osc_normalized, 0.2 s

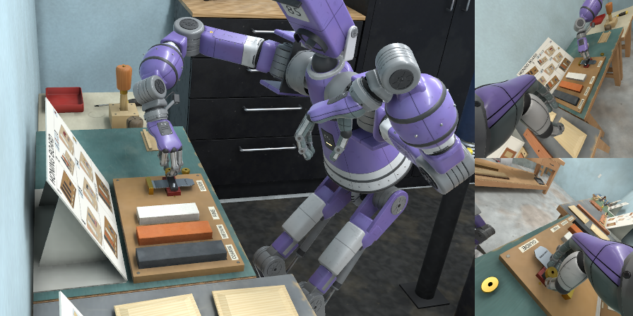R 490 -127 59, 0 -1 -100, -3 100 -1, 18, tips 15 30 124, 24 63 125, 6 63 125, -10 42 57. L 421 382 341, 0 0 -100, -65 76 0, 30, tips 15 -24 124, 21 -69 126, 4 -69 125, -12 -70 122. Base. Camera 1142 1139 834, -51 -73 -45, -85 53 9

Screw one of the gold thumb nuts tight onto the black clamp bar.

[-0.002, -0.001, 0.000, 0.004, 0.005, -0.403, 0.93, 0.000, 0.000, 0.000, 0.000, 0.000, 0.000, 0.000, 0.000, 0.000, 0.000, 0.000, 0.000, 0.000, 0.000, 0.000, 0.000, 0.000, 0.000, 0.37, 0.000, 0.000, 0.000, 0.000, 0.000, 0.000, 0.000, 0.000, 0.000, 0.000, 0.000, 0.000, 0.000, 0.000, 0.000]
